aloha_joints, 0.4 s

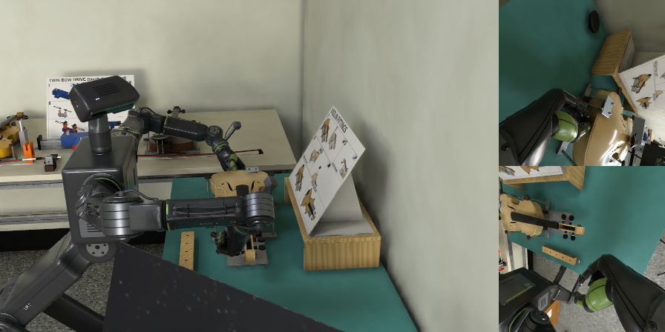R joints 138 63 -140 70 151 -115 32, 344 -372 241, -78 59 -19, 39 22 -90, 8, tips 15 30 124, 15 64 125, 7 44 74, -10 40 66, -21 39 59. L joints 77 90 -89 100 149 -52 51, 430 316 100, 2 -100 -4, -64 -4 77, 3, tips 16 -37 124, 24 -59 126, 6 -53 124, -10 -43 56, -22 -41 51. Torso joints 289. Base. Camera 373 -1656 931, 5 92 -38, 100 -6 -2
[1.340, 1.562, -1.551, 1.737, 2.604, -0.902, 0.895, 0.03, 0.016, -0.037, 0.124, 0.024, -0.059, 0.126, 0.006, -0.053, 0.124, -0.010, -0.043, 0.056, -0.022, -0.041, 0.051, 2.405, 1.104, -2.439, 1.229, 2.640, -2.012, 0.561, 0.09, 0.015, 0.030, 0.124, 0.015, 0.064, 0.125, 0.007, 0.044, 0.074, -0.010, 0.040, 0.066, -0.021, 0.039, 0.059, 0.289, 0.000, 0.000, 0.000]

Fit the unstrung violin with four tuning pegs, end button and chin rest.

[1.340, 1.561, -1.550, 1.740, 2.602, -0.907, 0.896, 0.22, 0.015, -0.028, 0.124, 0.023, -0.066, 0.125, 0.006, -0.066, 0.124, -0.010, -0.042, 0.060, -0.022, -0.040, 0.055, 2.405, 1.104, -2.438, 1.230, 2.641, -2.011, 0.562, 0.09, 0.015, 0.030, 0.124, 0.016, 0.064, 0.126, 0.007, 0.044, 0.074, -0.010, 0.040, 0.065, -0.021, 0.040, 0.059, 0.289, 0.000, 0.000, 0.000]
